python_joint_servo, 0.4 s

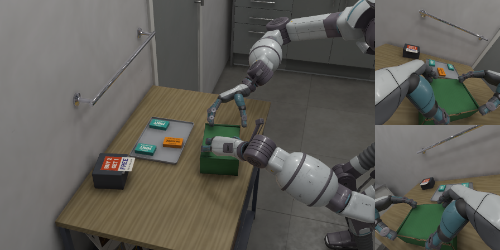R joints 87 47 -76 123 24 -50 117, 688 30 119, 13 75 -65, 98 -19 -2, 108, tips 21 -7 153, 30 122 154, 5 122 155. L joints 50 44 -17 109 77 -59 35, 711 174 117, -11 -76 -64, -99 13 2, 107, tips 21 6 153, 30 -122 154, 5 -122 155. Torso joints 420. Base. Camera 862 1434 1128, -1 -81 -59, -100 3 -2
right.servo_j([1.513, 0.826, -1.331, 2.147, 0.417, -0.865, 2.036])
right.gripper.move(0.108)
right.move_thumb(0.021, -0.007, 0.153)
right.move_index(0.030, 0.122, 0.154)
right.move_middle(0.005, 0.122, 0.155)
left.servo_j([0.870, 0.762, -0.290, 1.899, 1.350, -1.035, 0.609])
left.gripper.move(0.107)
left.move_thumb(0.021, 0.006, 0.153)
left.move_index(0.030, -0.122, 0.154)
left.move_middle(0.005, -0.122, 0.155)
torso.move(0.420)
base.move(0.000, 0.000, 0.000)

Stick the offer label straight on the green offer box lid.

right.servo_j([1.517, 0.826, -1.332, 2.147, 0.429, -0.866, 2.032])
right.gripper.move(0.109)
right.move_thumb(0.022, -0.007, 0.153)
right.move_middle(0.006, 0.122, 0.155)
left.servo_j([0.874, 0.762, -0.292, 1.897, 1.353, -1.041, 0.613])
left.move_middle(0.006, -0.122, 0.155)
